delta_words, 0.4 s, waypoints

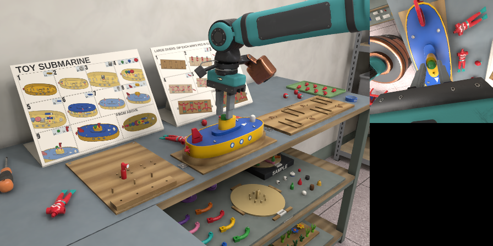R 115 343 925, 0 100 0, -64 0 77, 28. Base. Camera 460, 0 38 93, 100 1 0

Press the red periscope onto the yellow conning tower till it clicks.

R left 14 up 31 near 8 ccw 4 B500500500
